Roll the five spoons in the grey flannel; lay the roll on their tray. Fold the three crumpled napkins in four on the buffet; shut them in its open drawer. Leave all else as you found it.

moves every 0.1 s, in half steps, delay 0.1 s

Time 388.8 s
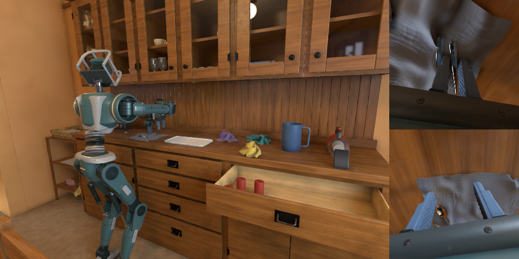C511 R426579689501600499459500409060e453529620 L394597720500600500530500595015e321527708

L500500500500500500497
hold
L500500500500500500497
L500500500500500500497
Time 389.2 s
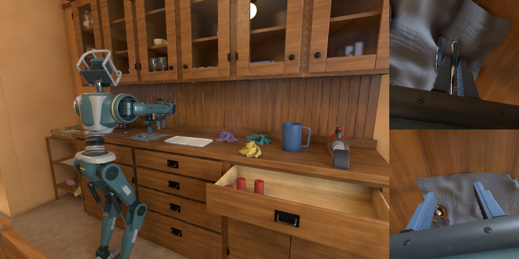C511 R426579689501600499459500409060e453529620 L394597720500600500530500595010e321527708

hold
L500500500500500500497
hold
L500500500500500500497
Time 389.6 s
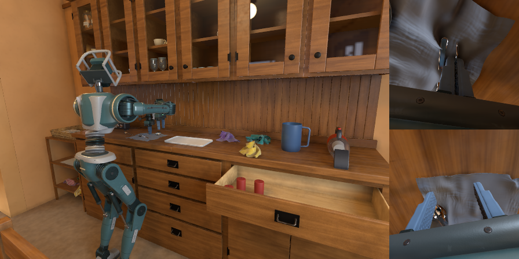C511 R426579689501600499459500409060e453529620 L394597720500600500530500595002e321527708

hold
hold
L500502500500500500506
hold
hold
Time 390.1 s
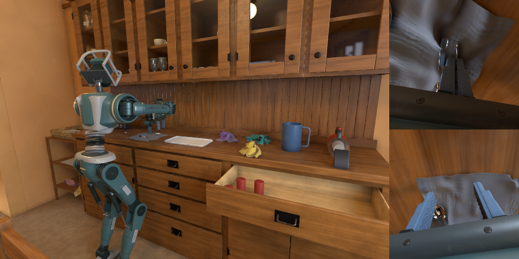C511 R426579689501600499459500409060e453529620 L394597720500600500530500595001e321527708

hold
L499500502
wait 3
L502498501e504490500
L502494501
L503490504
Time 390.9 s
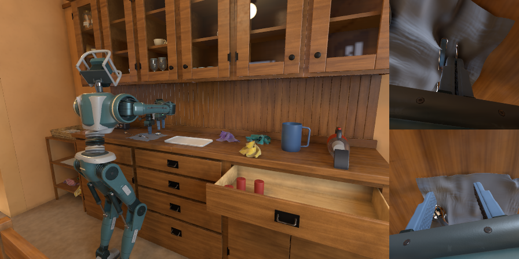C511 R426579689501600499459500409060e453530620 L394597720500600500530500595002e322527708

L501488503
L501486503
L502482501
L502478501
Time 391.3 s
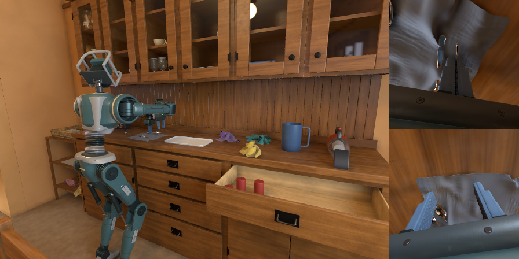C511 R426579690501600499459500409060e453530620 L395595720500600500530500595002e322525708

L502478501
L501484503
L502490501
L500494500
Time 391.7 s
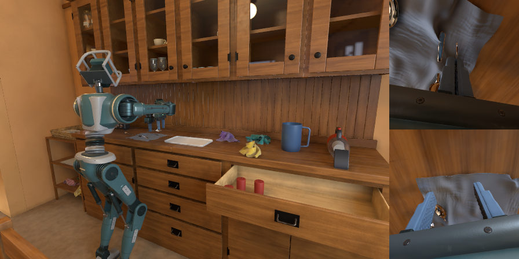C511 R426579689501600499459500409060e453530620 L395590721500600500530500595002e322523708

hold
hold
hold
R498500499 L498500495497502501500
R497500496 L494500490492506503500
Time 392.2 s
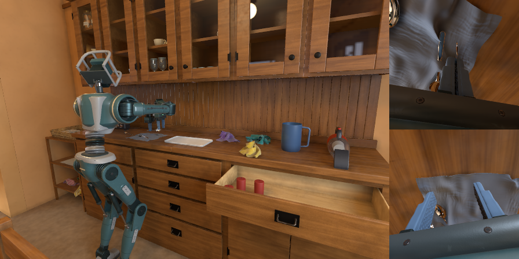C511 R426579689501600499459500409060e453530620 L395590721500600500530500595002e322523708

R495500493 L488500483486510506500
R491500491 L485498477480512508500
R488500487 L482498469477514511500
R488500487 L479496467474516512500
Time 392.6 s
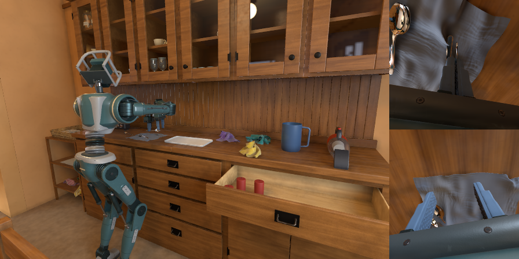C511 R424579688501600500459500409060e454530620 L393589717496599490536511593002e322524708

R488500487 L479496467471516512500
R487500487 L478496469471516512500
R487502487500504500500 L481500470470516514500
R487504487500508500500 L485504477472514515500
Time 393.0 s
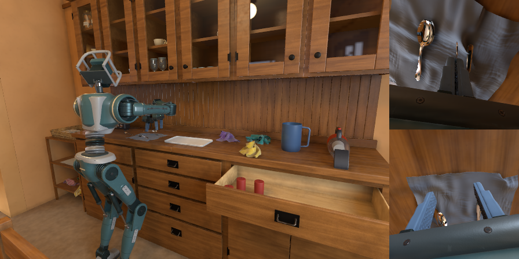C511 R422579685501600500459500409060e455530619 L388589710484595471544533584002e324527707

R487506487500512500500 L488508480473514518500e540514482
R487506487500512500500 L488508485475514519500e547514479
R487504487502512501500 L491508487477512515500e545518478
R488504489501510503500 L491508487479510514500
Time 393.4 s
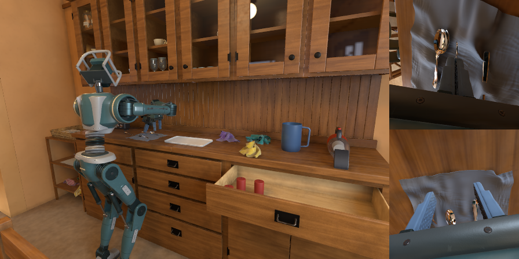C511 R419580683501600500452500412060e455531618 L385590706469584455547554570002e333530704

R490504493499508502500 L494504490486508511500
R494502495 L496504494490504506500
hold
L498500499499500502500
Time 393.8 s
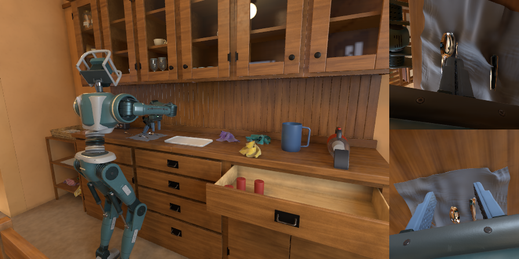C511 R416581681500600500447500415060e456532617 L384591704460575447546566560002e340534700

hold
hold
L500502500500504500500
L498506499500506500500
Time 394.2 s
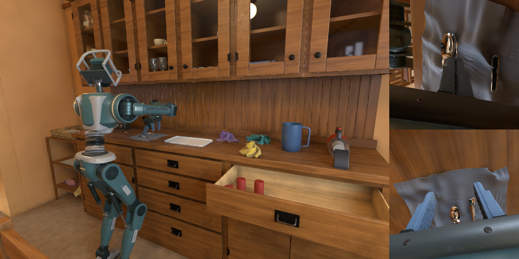C511 R416581681500600500447500415060e456532617 L383591703459574447545567559002e340534700

L496510498500508500500
L497512496500510500500
L497510496500508500500
L499508497500506500500
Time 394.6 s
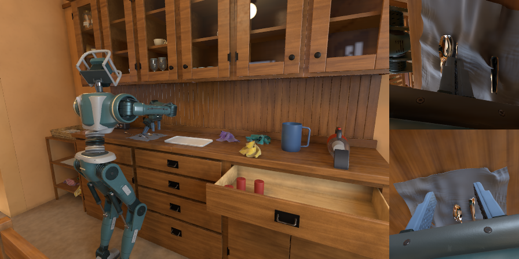C511 R416581681500600500447500415060e456532617 L383593703456574450548567556002e341535699

hold
L500502500500502500500
hold
hold
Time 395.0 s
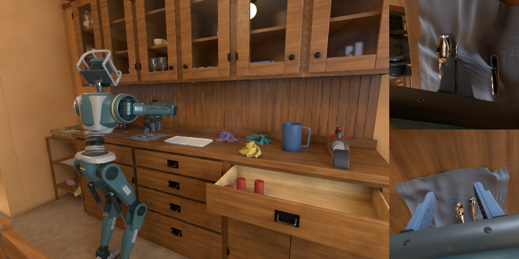C511 R416581681500600500447500415060e456532617 L383594703455574451550567555002e341535698

hold
L498504499
L498506499
L500506500
L500506500
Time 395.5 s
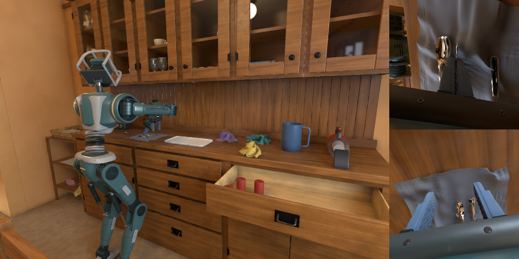C511 R416581681500600500447500415060e456532617 L382595703455574451550567555002e341536698

L501506498498500499500
L500504500
L500500500500500500500
hold
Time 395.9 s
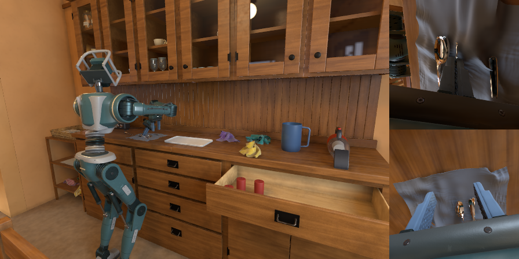C511 R416581681500600500447500415060e456532617 L382595703455574450550567554002e342536698

hold
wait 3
L500498500
L500498500500500500512
L502496501
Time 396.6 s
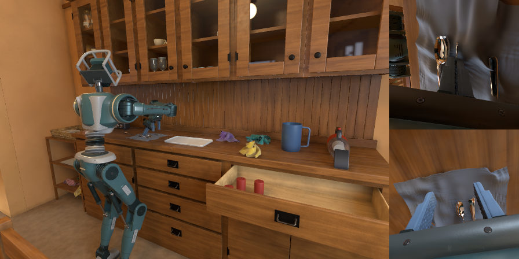C511 R416581681500600500447500415060e456532617 L382595703455574451550567555002e341536698

L501494503
L501498503
hold
hold
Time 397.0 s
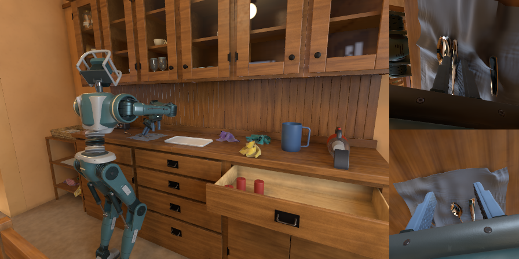C511 R416581681500600500447500415060e456532617 L383594703455574451550567555014e342536698

hold
hold
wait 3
R501500503500498500470 L503496504
R501500507 L506492505
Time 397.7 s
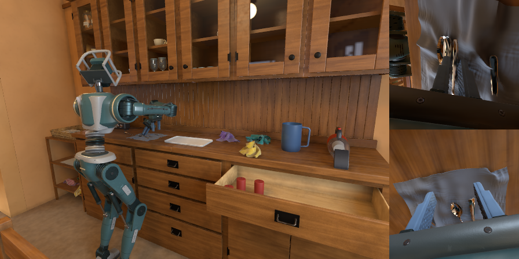C511 R416581681500600500447500415060e456532617 L383594703455574451550567555014e342536698

R504500511500496500500 L507488508
R503500513500496500500 L509486509e521482490
R504500513500496500500 L511484510e527476487
R504500513501494498500 L510482512501498498500e522478491
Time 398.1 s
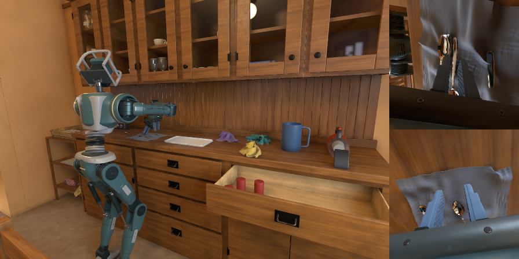C511 R417581683500600500449500414030e455532618 L384591705455574451550567555014e345534697

R503500517501494498500 L505486516510494494500e489472512
R499500520500492500500 L498490521517490488500e454466533
R499500524500490500500 L492490525523488485500e436460542
R500500527500488500500e489498508 L493488528527486482500e431458539
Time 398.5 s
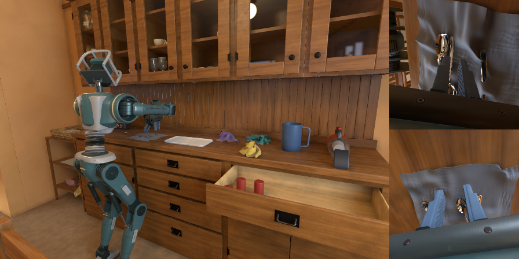C511 R418581687500600500454500411030e453531620 L385589709462581455551559563014e343528699

R502500528500488500500 L495486527527484482500e437460531
R502500528500488500500 L495488527527484482500
R500500527500488500500 L492488529527484482500
R502500528500488500500 L493486528527486482526
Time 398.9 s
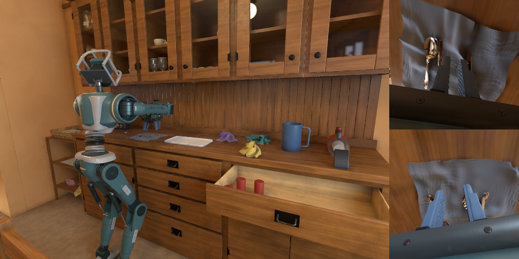C511 R418581693500600500462500407030e449530624 L384586715478593470549537579014e329519706

R502500528500490500500 L487484521527486482500
R503502526502492501500 L483482512527488482500
R502504523503494499500 L479482507526490484500
R503502521501494498500 L480484504523490485500e445468502
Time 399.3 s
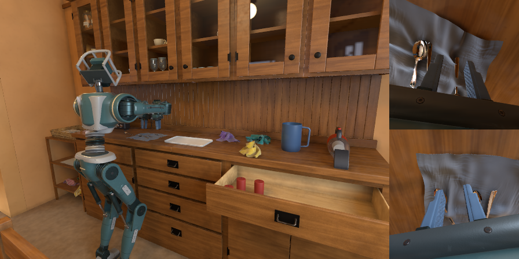C511 R418581699500600500469500405030e445530628 L381582719493599488545513588038e314513709

R504502515 L486488502516494490500e462476499
R502502510500498500500 L490492502510496494500
hold
hold
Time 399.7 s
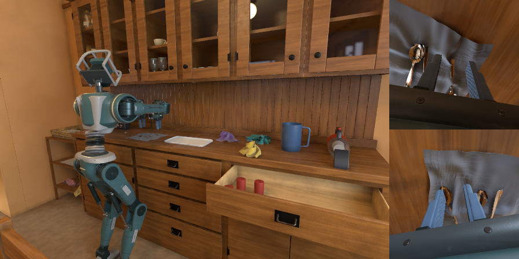C511 R419582702500600500472500404030e442529630 L378580719501600500541500591040e305508709

L500500500500500500500
hold
R500500500500500500487 L500500500500500500497
R496500503 L500502500500502500497
R492502507500498500500 L497504501500502500497
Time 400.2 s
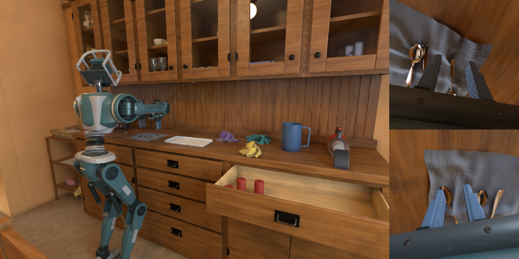C511 R419582702500600500472500404024e442529630 L378580719501600500541500591037e305508709

R484506514500496500500 L495506502502502501500
R477508520500496500500 L491510500502504501497
R470510525500494500500 L489514499500506500500
R462510530500494500500 L487516500500508500497
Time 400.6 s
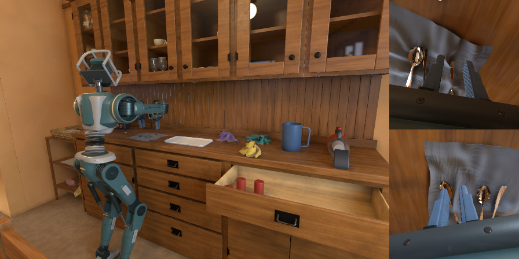C511 R416583704500600500474500404017e438530633 L377581719500600501543499590031e304508709

R461512532500494500500 L487516500500508500500
R464512531500494500500 L488516501499508502497
R473512522502494501500 L491516500
R481512515 L494518499500502500497
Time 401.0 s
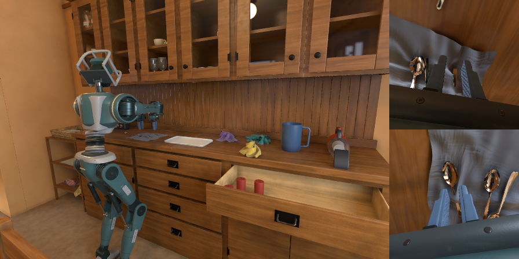C511 R408585711500600499478499402017e427530639 L374585719500600500548500588025e302510710

R494514508 L497522496
R496518503 L500526496500502500497
R500520500 L502530496
R500518500 L501528498500500500497
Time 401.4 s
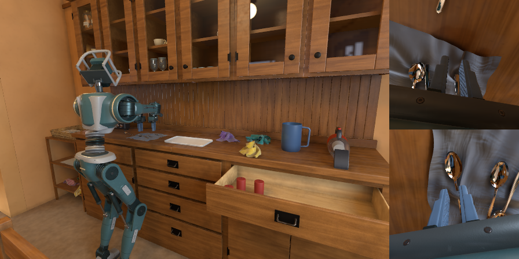C511 R405588713500600500480500402017e424531640 L373590719500600500549500587019e302513710

R500514500 L501520498
R500508500 L501514498500500500497
hold
L500502500500500500497
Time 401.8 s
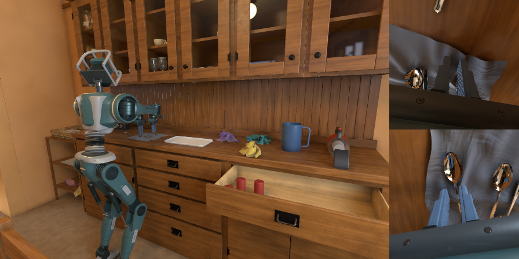C511 R405591713500600500480500402017e424533640 L373594718500600500549500587013e303515710

R500500500
L500500500500500500497
hold
L500500500500500500505
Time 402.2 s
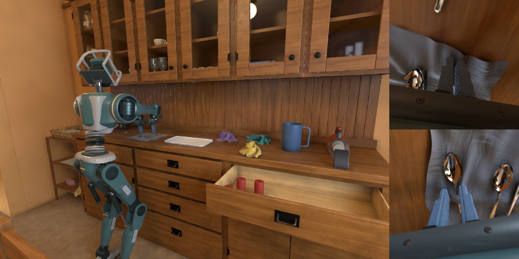C511 R405591713500600500480500402017e424533640 L373595718500600500549500587003e303515710

hold
hold
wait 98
R501504498498502499500
R502506496498504499500 L500502500
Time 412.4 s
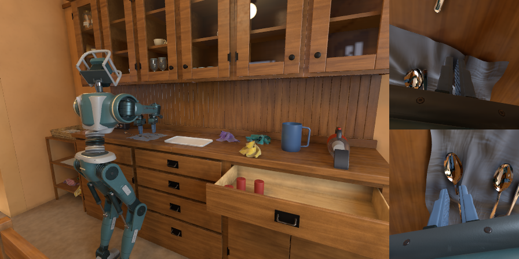C511 R405591713500600500480500402017e424533640 L373595718500600500549500587006e303515710

R502510496500506500500 L500504500
R502510496500506500500 L500506500
R501510498500504500500
R498510499 L500504500
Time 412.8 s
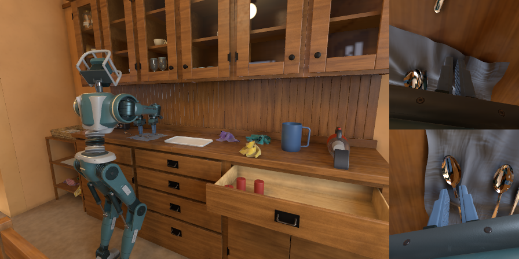C511 R406593712500600500476500403017e424534640 L373595718500600500549500587006e303515710

R500510500 L500504500
R500508500
R500508500 L500502500
R500508500 L500504500
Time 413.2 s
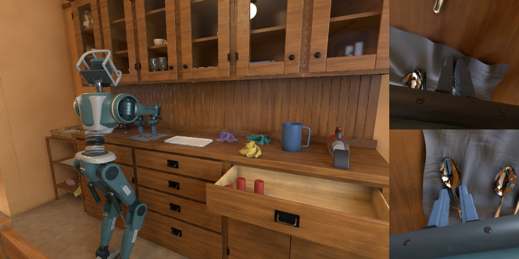C511 R406595712500600500475500403017e424535640 L373596718500600500549500587006e303516710

hold
hold
hold
R500500500500500500493
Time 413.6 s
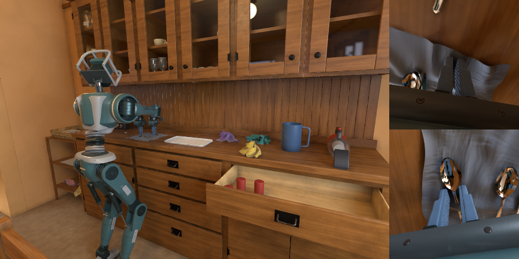C511 R406596712500600500476500403017e424535640 L373597718500600500549500587006e303516710

hold
R500500500500500500495
hold
R500500500500500500497
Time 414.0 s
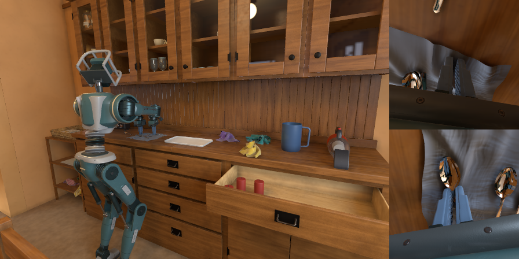C511 R406596712500600500476500403006e424535640 L373596718500600500549500587006e303516710

hold
R500500500
hold
R500500500500500500497
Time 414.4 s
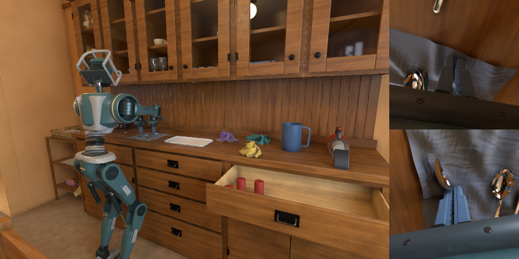C511 R406596712500600500476500403003e424535640 L373596718500600500549500587006e303516710

hold
hold
hold
hold
L500504500
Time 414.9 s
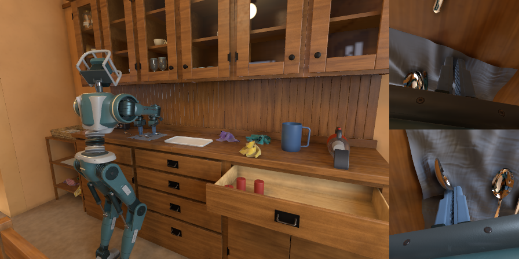C511 R406596712500600500476500403002e424535640 L373596718500600500549500587006e303516710

L500508500
L500510500
L500508500
hold
